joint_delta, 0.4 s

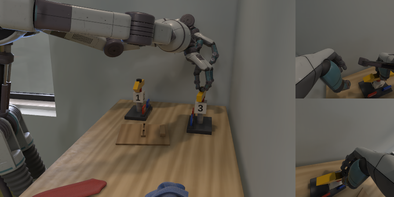R joints 91 -3 -95 50 54 -100 120, 838 82 211, 0 0 -100, 40 -92 0, 21, tips 14 37 152, 35 77 154, 8 80 155. L joints 72 25 -26 53 66 -77 -10, 915 254 309, -14 -34 -93, -92 38 0, 41, tips 21 -28 153, 30 -88 154, 6 -89 154. Torso joints 558. Base. Camera 337 -1180 549, 17 94 -29, 98 -18 0

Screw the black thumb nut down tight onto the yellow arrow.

R500499501496501497502504t500498500i500503501m500503500 L500500500500500500500501t500500500 B500500500
